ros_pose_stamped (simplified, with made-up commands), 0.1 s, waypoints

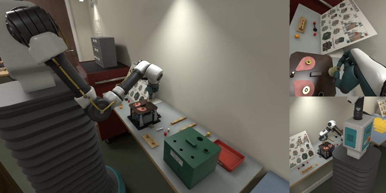R 481 -182 946, 2 4 -100, 64 76 5, 4, tips 18 33 106, 19 59 108, 6 45 63, -10 43 56, -22 42 51. Base. Camera -36 -743 1333, 58 69 -44, 76 -65 -3
pose: {position: {x: 0.4813, y: -0.1821, z: 0.9460}, orientation: {x: 0.343, y: 0.939, z: 0.024, w: 0.001}}
gripper: {position: 0.0040}
thumb: {thumb_x: 0.0178, thumb_y: 0.0328, thumb_z: 0.1064}
index: {index_x: 0.0187, index_y: 0.0588, index_z: 0.1081}
middle: {middle_x: 0.0063, middle_y: 0.0448, middle_z: 0.0627}
ring: {ring_x: -0.0103, ring_y: 0.0434, ring_z: 0.0555}
little: {little_x: -0.0222, little_y: 0.0423, little_z: 0.0507}
base: {forward: 0.0000, left: 0.0000, turn_left: 0.000}

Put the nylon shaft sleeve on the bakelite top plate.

pose: {position: {x: 0.4815, y: -0.1826, z: 0.9347}, orientation: {x: 0.345, y: 0.938, z: 0.026, w: -0.006}}
gripper: {position: 0.0000}
thumb: {thumb_x: 0.0188, thumb_y: 0.0358, thumb_z: 0.1044}
index: {index_x: 0.0197, index_y: 0.0538, index_z: 0.1051}
middle: {middle_x: 0.0063, middle_y: 0.0448, middle_z: 0.0626}
ring: {ring_x: -0.0104, ring_y: 0.0434, ring_z: 0.0564}
little: {little_x: -0.0212, little_y: 0.0414, little_z: 0.0515}
